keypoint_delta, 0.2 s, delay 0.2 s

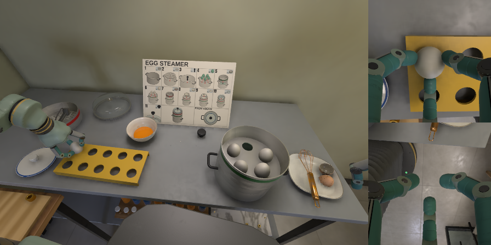R 412 353 151, 0 100 -1, 85 -1 -53, 30, tips 0 -23 146, 20 12 146, -20 12 146. L -437 517 395, 5 97 23, 92 -14 37, 35, tips 0 25 146, 22 -13 146, -22 -12 146. Base. Head 14 44. Camera 571, 0 70 72, 100 0 0

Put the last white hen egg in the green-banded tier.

R500500500495500502503500498t500500500i500500500m500500500 L529466498485503494515498506t500491497i491509495m509505496 B500500500
